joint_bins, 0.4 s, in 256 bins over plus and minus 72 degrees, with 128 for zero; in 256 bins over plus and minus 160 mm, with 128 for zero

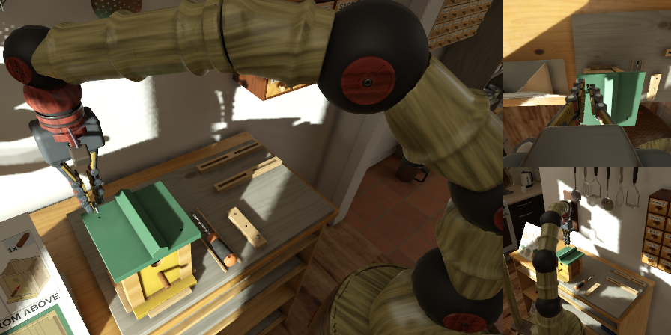R joints -24 13 36 57 0 73 37, 635 269 250, -1 -1 -100, -23 -97 1, 9. Torso joints 171. Base. Camera 169 435 739, 41 -62 -67, -78 -62 10

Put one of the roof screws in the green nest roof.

128 128 129 129 128 127 128 16 128 128 128 128
